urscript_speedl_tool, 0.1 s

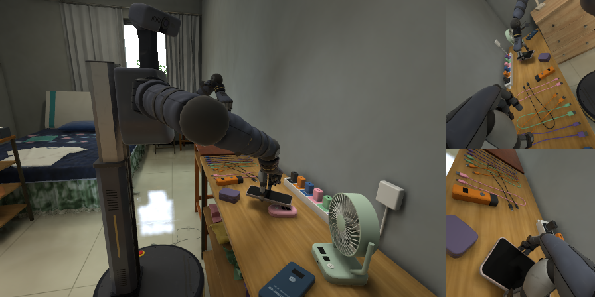R 167 381 750, 0 100 -1, 37 1 93, 73, tips 15 2 125, 24 90 125, 6 91 125, -10 42 56, -22 42 51. L -1 169 1247, 0 100 0, -48 0 87, 28, tips 15 -17 124, 15 -76 125, 7 -43 74, -10 -40 66, -21 -39 60. Base. Camera 442, 1 28 96, 100 -3 0

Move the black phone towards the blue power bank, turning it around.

speedl(in_tool([-0.030, -0.073, 0.005, 0.01, 0.02, 0.75]), a=5) # right
rq_move(99) # right
set_thumb([0.000, 0.000, 0.000]) # right
set_index([0.000, 0.000, 0.000]) # right
set_middle([0.000, 0.000, 0.000]) # right
set_ring([0.000, 0.000, 0.000]) # right
set_little([0.000, 0.000, 0.000]) # right
speedl(in_tool([0.000, 0.000, 0.000, 0.00, 0.00, 0.00]), a=5) # left
rq_move(181) # left
set_thumb([0.000, 0.000, 0.000]) # left
set_index([0.000, 0.000, 0.000]) # left
set_middle([0.000, 0.000, 0.000]) # left
set_ring([0.000, 0.000, 0.000]) # left
set_little([0.000, 0.000, 0.000]) # left
set_base([0.000, 0.000, 0.00])
